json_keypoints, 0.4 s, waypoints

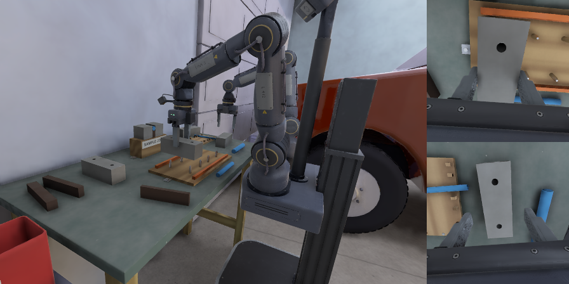R 401 -226 932, 0 0 -100, -99 -11 0, 78. L 376 260 948, 0 0 -100, -1 -100 0, 56. Base. Camera -52 894 1167, 41 -87 -27, -89 -44 7
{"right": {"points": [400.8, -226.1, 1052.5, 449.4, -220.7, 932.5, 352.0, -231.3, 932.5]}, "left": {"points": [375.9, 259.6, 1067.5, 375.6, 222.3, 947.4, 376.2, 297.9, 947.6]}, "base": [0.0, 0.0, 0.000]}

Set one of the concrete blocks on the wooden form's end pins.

{"right": {"points": [400.6, -225.8, 1052.5, 449.3, -220.5, 932.5, 351.8, -231.0, 932.6]}, "left": {"points": [376.5, 260.8, 1056.1, 376.4, 228.1, 936.2, 376.8, 293.2, 936.1]}, "base": [-0.1, -0.2, 0.000]}
